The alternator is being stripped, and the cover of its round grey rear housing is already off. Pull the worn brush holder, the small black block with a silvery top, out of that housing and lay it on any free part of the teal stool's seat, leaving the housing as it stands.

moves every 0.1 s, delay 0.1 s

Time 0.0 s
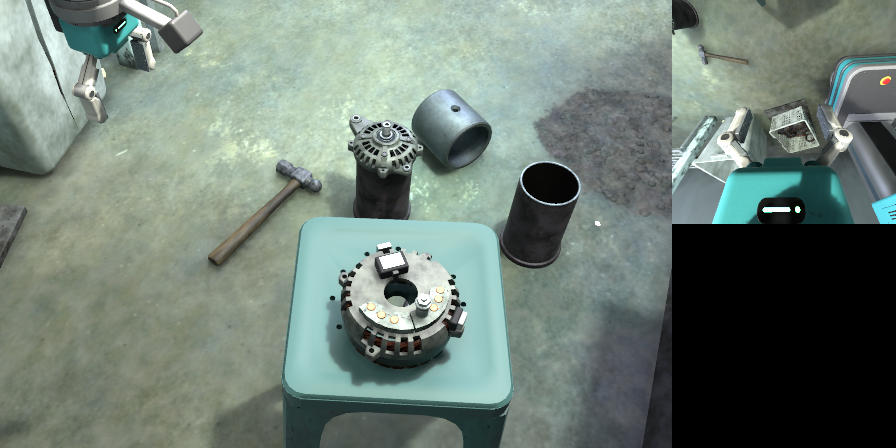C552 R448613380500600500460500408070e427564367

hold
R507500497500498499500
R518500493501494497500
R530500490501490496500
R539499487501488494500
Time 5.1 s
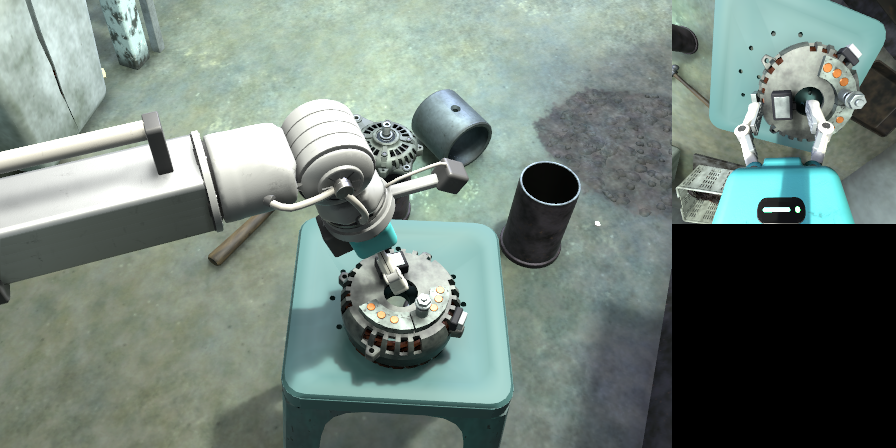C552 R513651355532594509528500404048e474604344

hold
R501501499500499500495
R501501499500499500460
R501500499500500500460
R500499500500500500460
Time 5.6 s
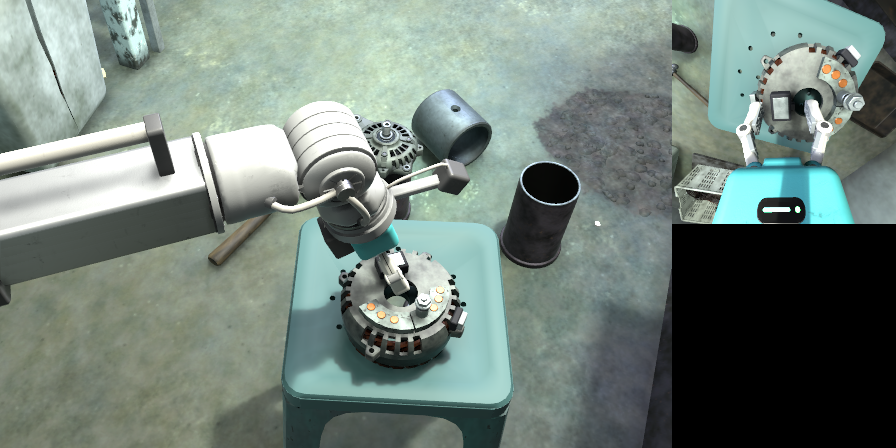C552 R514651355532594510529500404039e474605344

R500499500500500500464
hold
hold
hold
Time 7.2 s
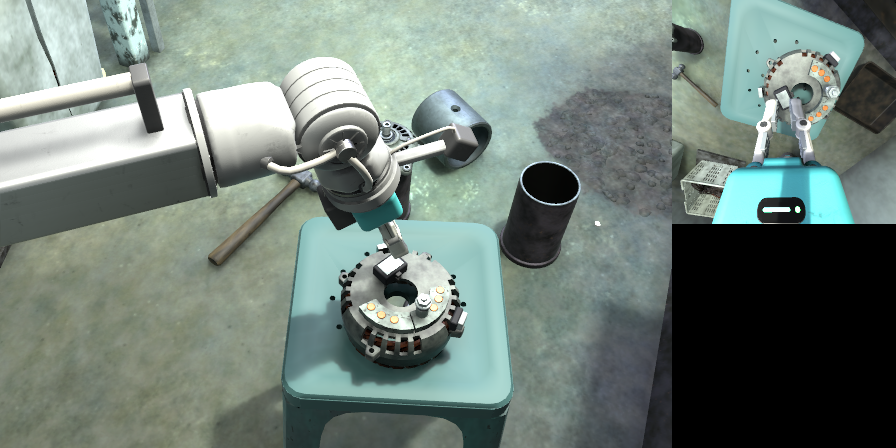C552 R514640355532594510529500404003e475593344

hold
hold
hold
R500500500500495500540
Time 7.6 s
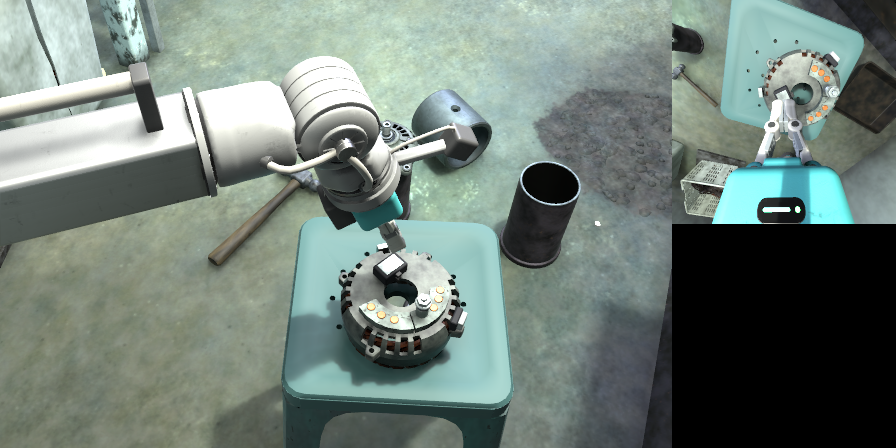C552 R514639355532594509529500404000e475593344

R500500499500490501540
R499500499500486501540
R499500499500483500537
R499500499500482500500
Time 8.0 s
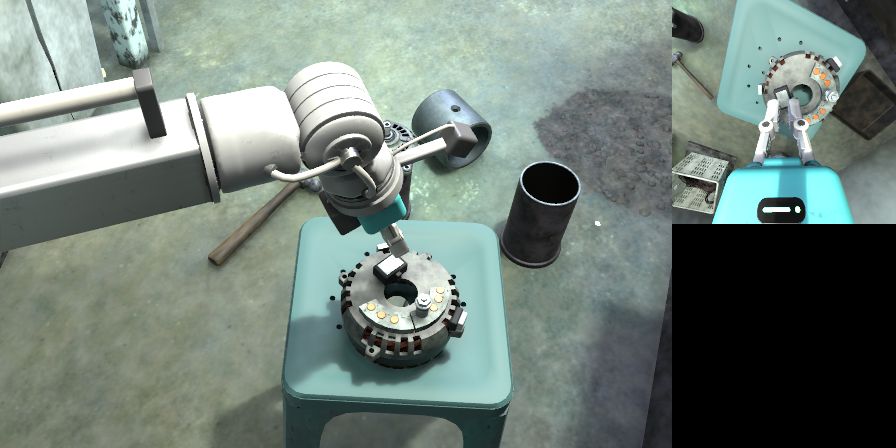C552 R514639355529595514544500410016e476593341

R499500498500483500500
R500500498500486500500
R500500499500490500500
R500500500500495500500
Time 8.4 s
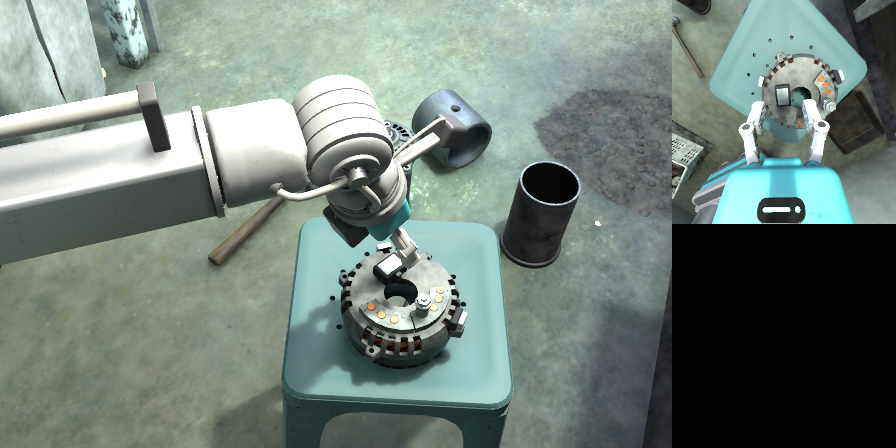C552 R514639354525595521564500423041e477593338

hold
hold
R500502500
R500509500e499509499
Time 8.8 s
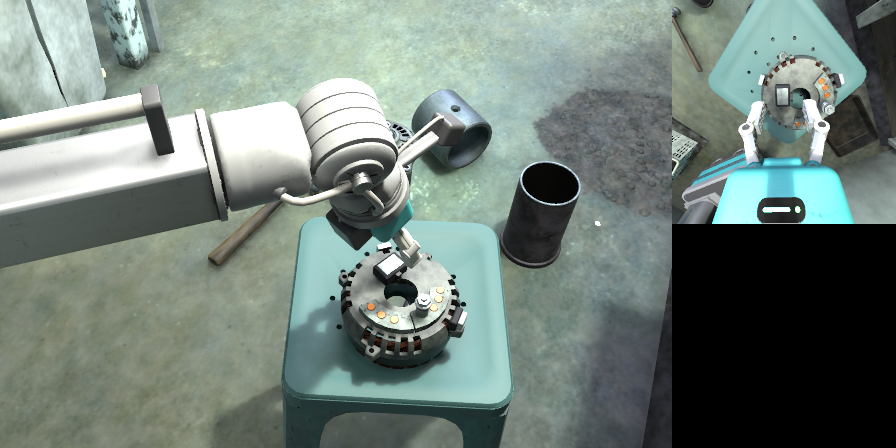C552 R514640354524595521566500425041e478594338

R500517500e500517499
R500522500e500521500
R500522500e500522500
R500518500e499518499
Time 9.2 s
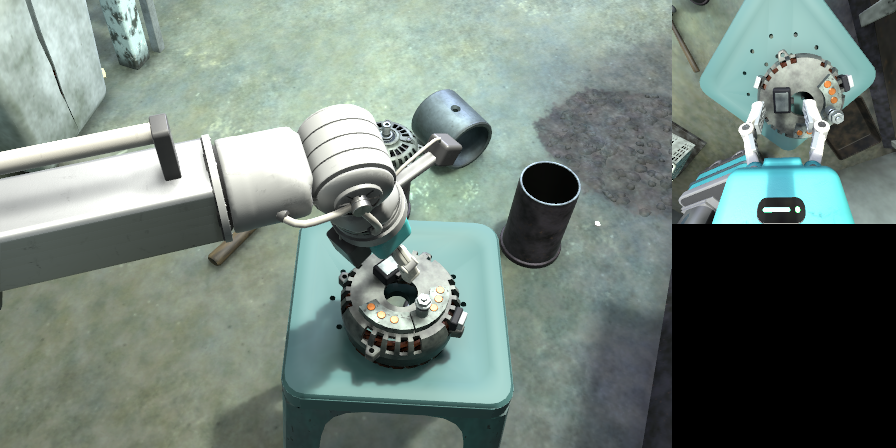C552 R514648354524595521566500425041e478602338

R500509500e499510499
hold
hold
R500500500500500500460
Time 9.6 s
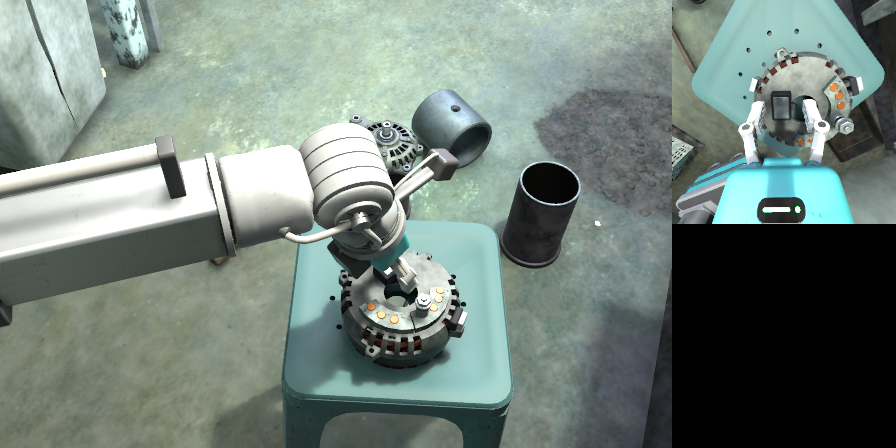C552 R514651354524595521566500425041e478604338

R500500500500500500460
R500500500500500500460
hold
hold
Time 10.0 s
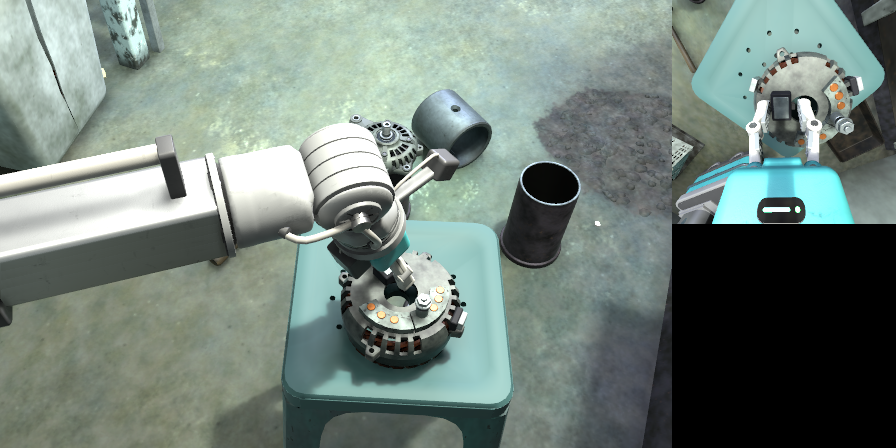C552 R514651354524595521566500425025e478605338

hold
hold
hold
hold
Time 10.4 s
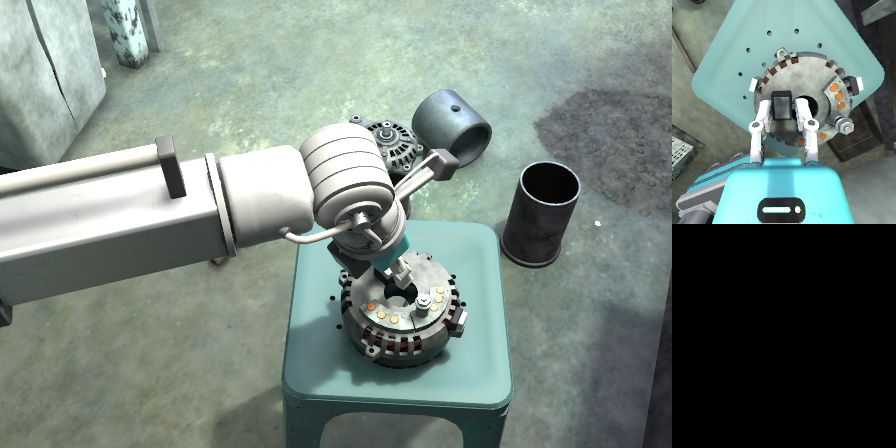C552 R514651354524595521566500425025e478605338

hold
R500498500
R500493500e499493499
R499485500e499486499
R499478500e499480499
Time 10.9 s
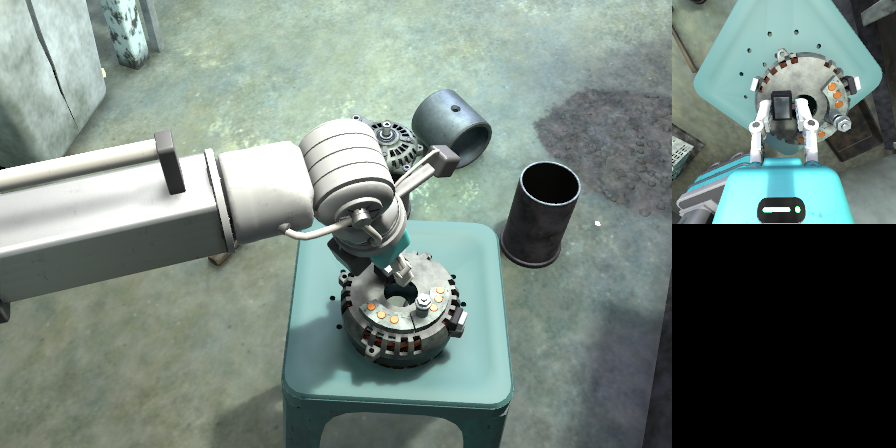C552 R514648354524595521566500425025e478601338

R500476500e499478499
R500480500e500481500
R500488500e500489500
hold
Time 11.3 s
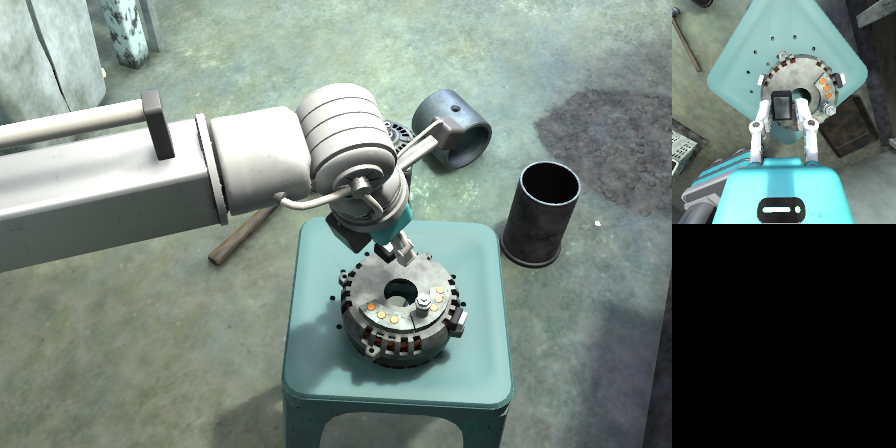C552 R513640354524595521566500425025e477593338

hold
hold
hold
R493500512500503500500
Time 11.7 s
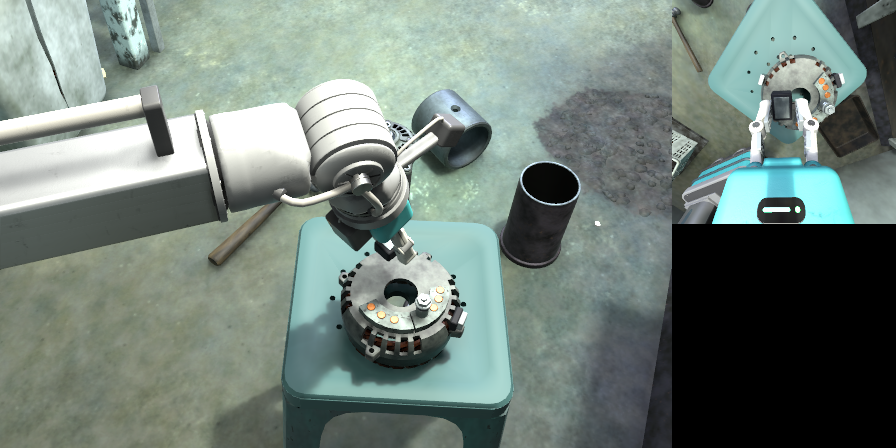C552 R513640354524595521566500425025e477593338

R485500525500507500500
R478500535500511500500
R475500540501513500500
R478500535501511499500
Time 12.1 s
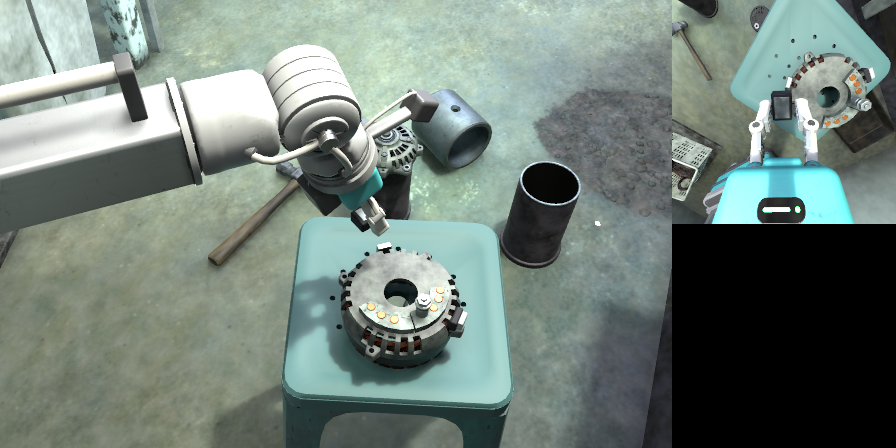C552 R505640368527595518554500416025e468594351

R484500525500508499500
R492500513500504500500
hold
hold
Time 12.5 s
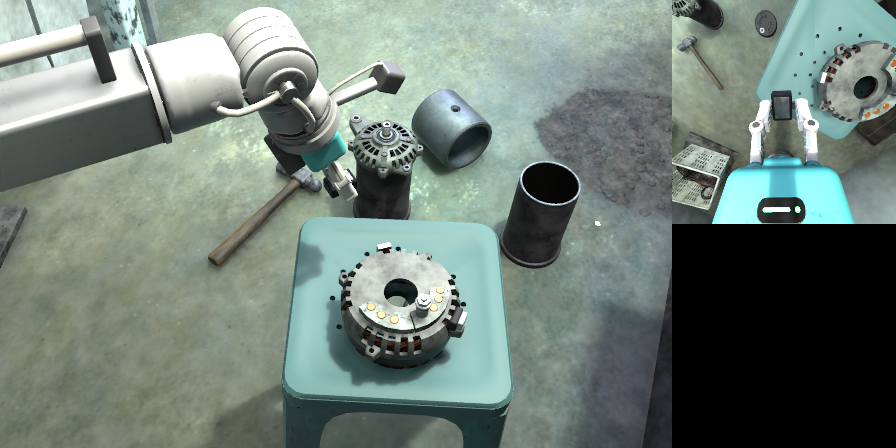C552 R500640375529594516547500412025e463594358

hold
R500504500e500504500
R500511500e500511500
R500518500e500518500
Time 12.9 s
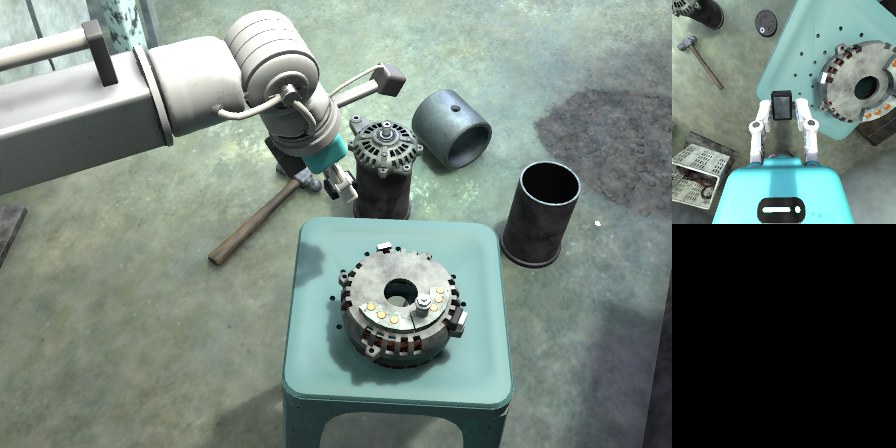C552 R500642375529594516548500412025e463596358

R500524500e501521501
R500529500e503522502
R500528500e502522501
R500527500e501522500
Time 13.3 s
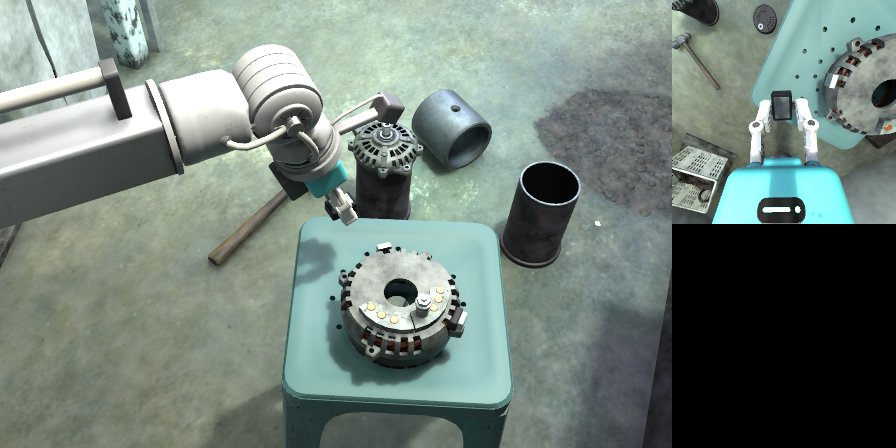C552 R500652375528595515548500412025e464606358

R500526500e500522500
R500527500e500522500
R500527500e501522500
R500524500e499522500
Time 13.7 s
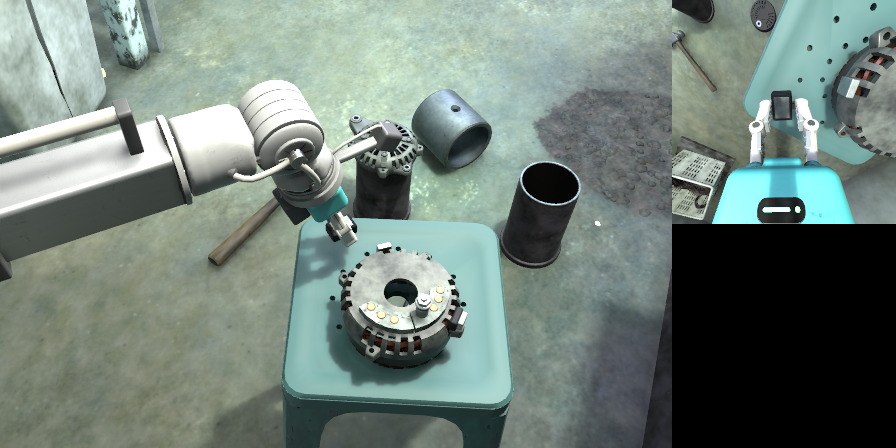C552 R500662375528595515548500412025e464616358

R500518500e498519499
hold
hold
hold
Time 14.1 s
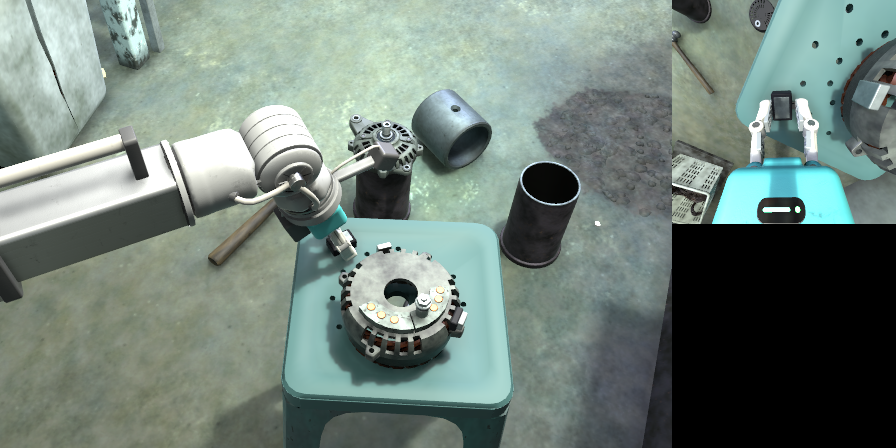C552 R500667375529594516548500412025e463620358

R500500500
hold
R500500500500501500521
hold
R500500500500500500500
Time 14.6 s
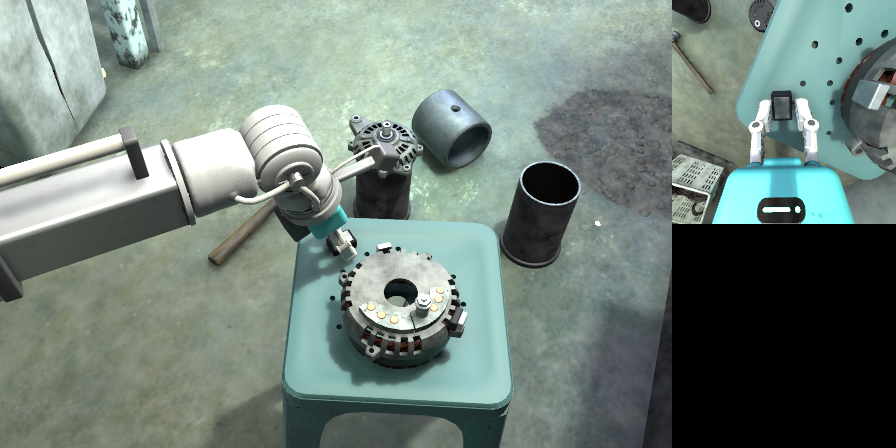C552 R500667375529594516547500412029e463620358

hold
hold
hold
hold
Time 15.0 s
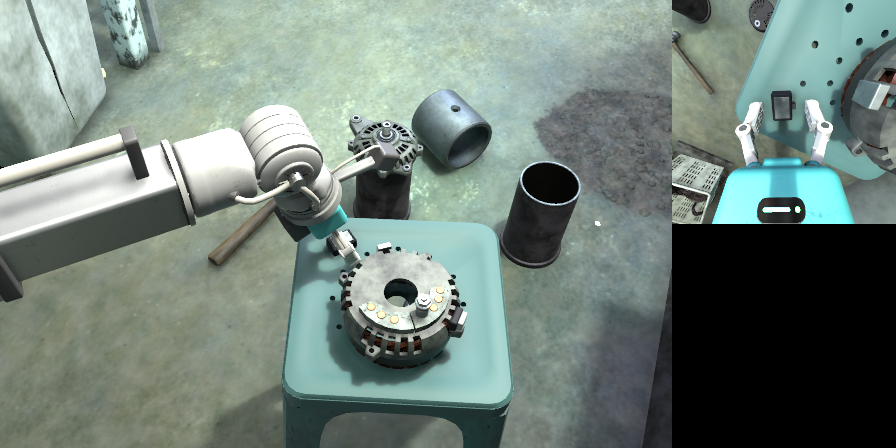C552 R500667375529594516547500412046e463621358

hold
R500498500
R500492500e500492500
R500484500e500484500
R500477500e499480499
R500472500e498478499
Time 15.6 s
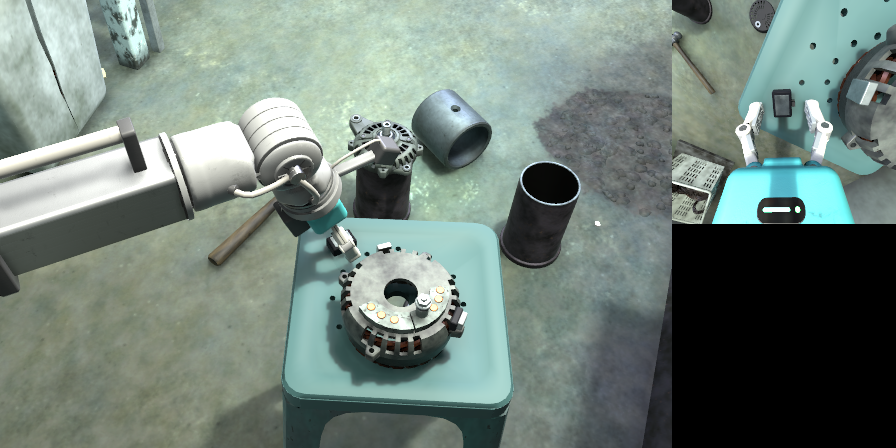C552 R500662375529594516547500412046e463615358

R500471500e497478499
R500472500e499478499
R500473500e499478499
R500472500e499478499
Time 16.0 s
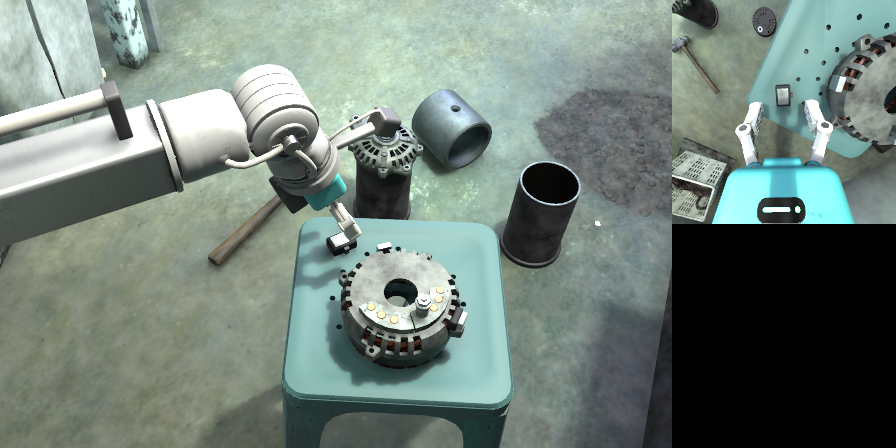C552 R500652375530594516547500412046e463604358

R500473500e499478500
R500477500e501478500
R500485500e502484501
R500494500
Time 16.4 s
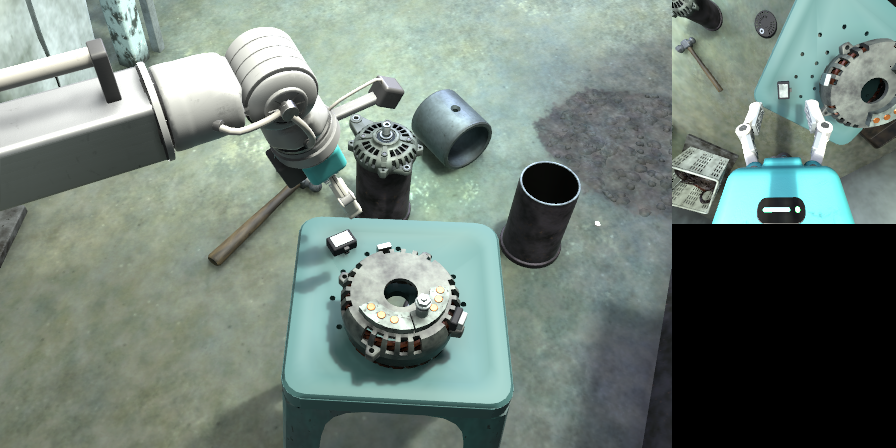C552 R500642375529594516547500412046e463595358

hold
hold
hold
hold
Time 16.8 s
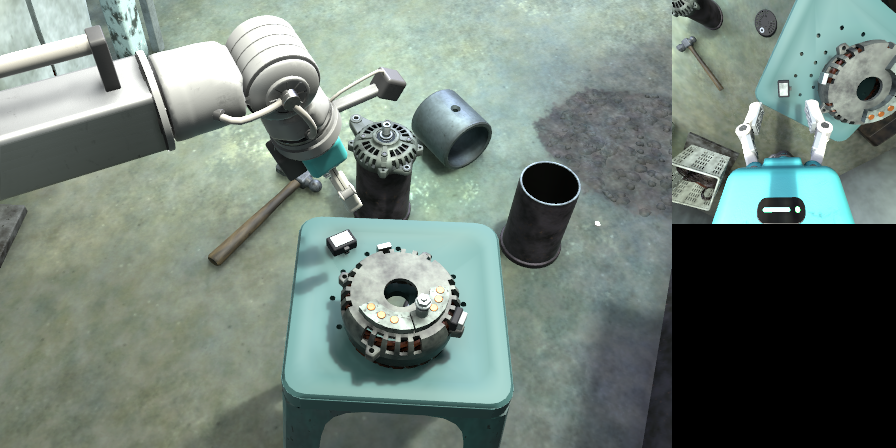C552 R500642375529594516547500412046e463596358

hold
hold
hold
hold
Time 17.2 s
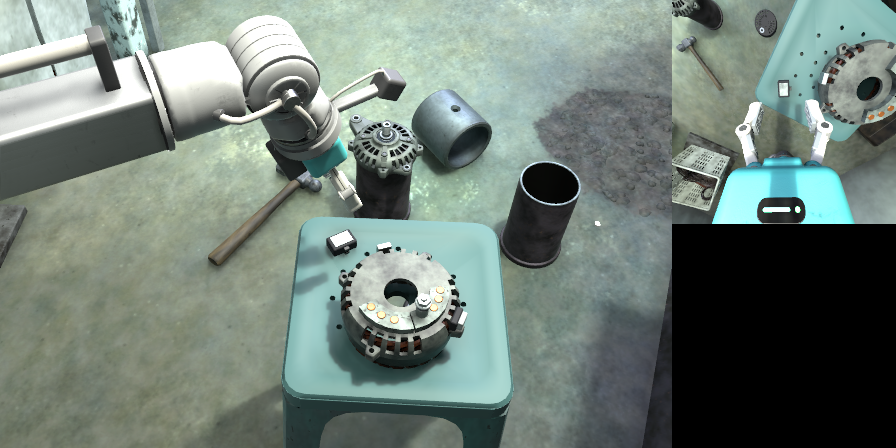C552 R500642375529594516547500412046e463596358

hold
hold
hold
hold
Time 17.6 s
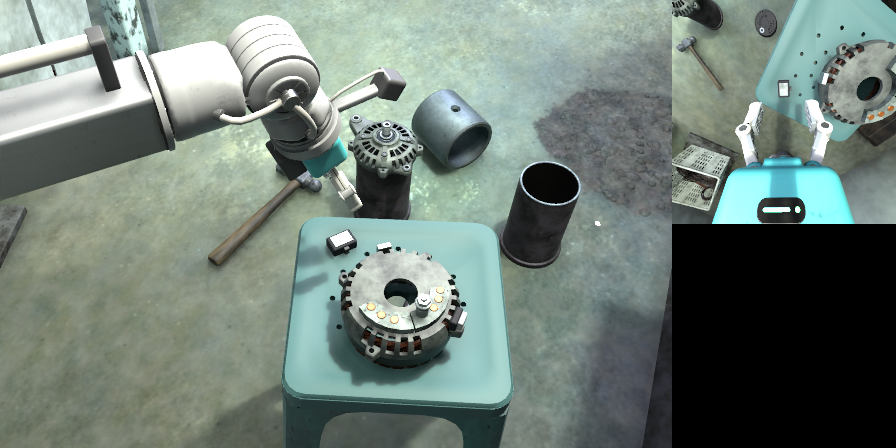C552 R500642375529594516547500412046e463596358

done
